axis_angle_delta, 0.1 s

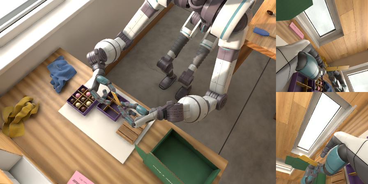R 784 -20 203, 2 100 -1, 99 -2 -16, 12, tips 21 35 153, 23 81 155, 9 54 93. L 781 47 190, 13 -99 5, -98 -12 18, 0, tips 22 -48 153, 26 -64 155, 9 -56 79. Base. Camera 1008 335 1038, -35 -29 -89, -65 76 0

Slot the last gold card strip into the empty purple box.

right position: -0.2 1.7 0.7; rotation: -0.26 -0.71 -0.65 1.2; gripper: 0.6; thumb: 0.1 0.4 0.0; index: 0.1 -0.5 0.0; middle: 0.0 0.0 0.0
left position: 0.0 0.0 0.0; thumb: 0.1 -0.9 -0.3; index: 0.1 1.0 -0.3; middle: 0.0 0.1 0.1
base: 0.0 0.0 0.0
